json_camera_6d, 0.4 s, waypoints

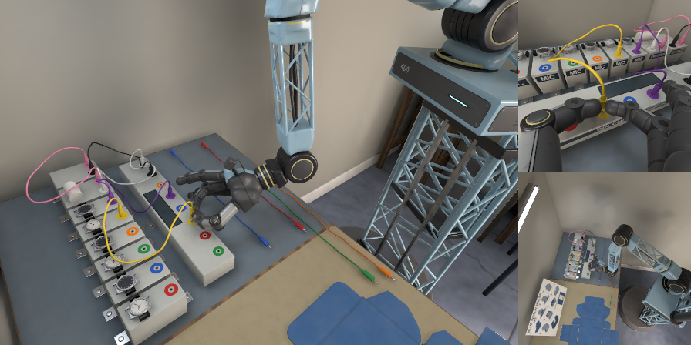R -158 97 734, -90 44 1, -29 -61 73, 4, tips 0 -17 158, 30 95 176, 0 11 161, -30 94 176. Base. Camera 612, 9 -79 -61
{"arm": {"position": [-0.158, 0.097, 0.734], "rotation": [-0.335, -0.652, -0.680, -0.293, -0.614, 0.733], "gripper": 0.004, "thumb": [0.000, -0.017, 0.158], "index": [0.030, 0.095, 0.176], "middle": [0.000, 0.011, 0.161], "ring": [-0.030, 0.094, 0.176]}, "base": [0.000, 0.000, 0.000]}

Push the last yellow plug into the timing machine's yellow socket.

{"arm": {"position": [-0.159, 0.099, 0.736], "rotation": [-0.335, -0.653, -0.680, -0.293, -0.613, 0.733], "gripper": 0.000, "thumb": [0.000, -0.006, 0.151], "index": [0.030, 0.094, 0.176], "middle": [0.000, -0.005, 0.151], "ring": [-0.030, 0.095, 0.176]}, "base": [0.000, 0.000, 0.000]}
